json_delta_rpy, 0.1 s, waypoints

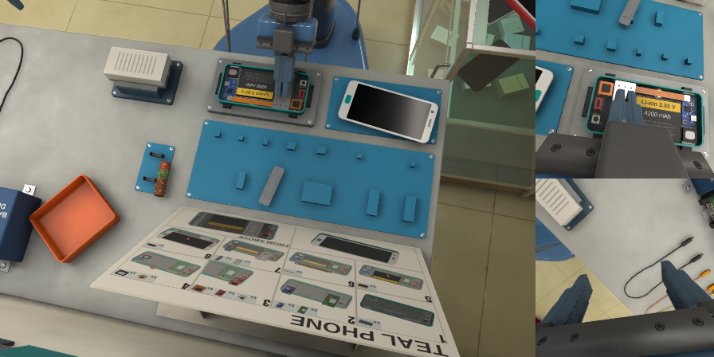R 518 -272 1047, 9 5 -99, 97 -25 7, 94. L 376 165 880, 65 16 -74, 23 -97 0, 3. Base. Camera 698 357 1620, -20 -19 -96, -41 91 -9

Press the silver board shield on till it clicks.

{"right": {"position": {"x": 2.8, "y": 0.1, "z": -0.8}, "rotation": {"roll": 0.0, "pitch": 0.2, "yaw": 0.0}}, "left": {"position": {"x": 0.3, "y": 0.1, "z": 0.9}, "rotation": {"roll": -0.1, "pitch": 1.0, "yaw": -0.5}, "grip": 0.07}, "base": {"forward": -0.1, "left": -0.4, "turn_left": 0.0}}
